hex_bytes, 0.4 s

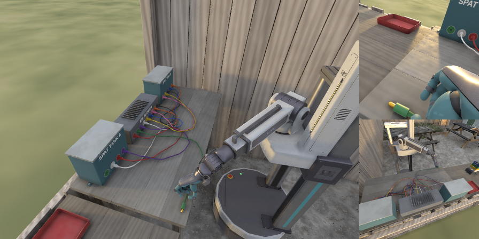R 43 862 478, -4 91 -42, -97 7 25, 11, tips 17 27 104, 17 69 105, 6 36 87, -8 32 78, -18 32 70. Base. Camera 902, 1 62 78, 100 -2 0

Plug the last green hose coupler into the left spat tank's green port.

82982E9DF8097FB7E5E46800800800800800800800800800800800800800800800800800800
